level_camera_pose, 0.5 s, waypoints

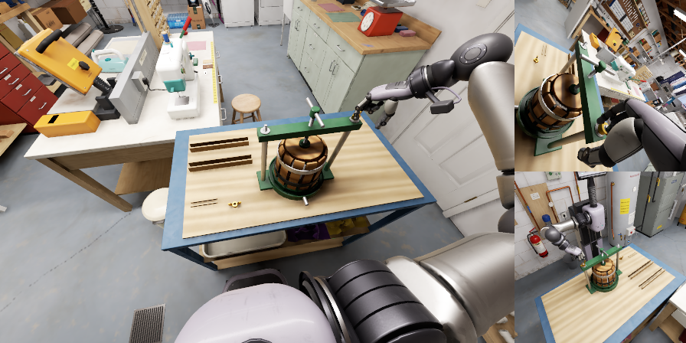R 299 317 384, 0 100 0, -79 0 62, 30, tips 12 8 104, 12 65 105, 6 37 62, -8 34 55. Base. Head -10 56. Camera 1488, 0 83 56, 100 0 0
R575579346500600500421500562030t500500500i500500500m500500500r500500500 B500500500 E500500

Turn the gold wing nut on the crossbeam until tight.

R577579356500600500412500548034i501507501
